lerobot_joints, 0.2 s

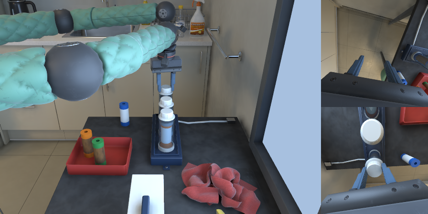R joints 95 -5 -97 62 -83 85 -28, 855 284 969, 0 0 -100, -100 -7 0, 40. L joints 84 57 -76 79 85 -98 15, 879 543 1001, 0 0 -100, -10 -100 0, 60. Torso joints 634. Camera 743 -679 1416, 8 87 -48, 100 -9 0
{"right_j1.pos": 94.7, "right_j2.pos": -4.5, "right_j3.pos": -97.3, "right_j4.pos": 62.1, "right_j5.pos": -82.9, "right_j6.pos": 84.8, "right_j7.pos": -28.1, "right_grip.pos": 37, "left_j1.pos": 83.7, "left_j2.pos": 57.4, "left_j3.pos": -76.0, "left_j4.pos": 79.1, "left_j5.pos": 84.6, "left_j6.pos": -97.6, "left_j7.pos": 15.4, "left_grip.pos": 54, "t1.pos": 633.5}

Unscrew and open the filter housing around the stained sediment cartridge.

{"right_j1.pos": 94.2, "right_j2.pos": -4.4, "right_j3.pos": -96.3, "right_j4.pos": 62.1, "right_j5.pos": -83.8, "right_j6.pos": 85.4, "right_j7.pos": -56.0, "right_grip.pos": 1, "left_j1.pos": 83.7, "left_j2.pos": 57.4, "left_j3.pos": -76.0, "left_j4.pos": 79.1, "left_j5.pos": 84.6, "left_j6.pos": -97.6, "left_j7.pos": 15.4, "left_grip.pos": 54, "t1.pos": 633.5}
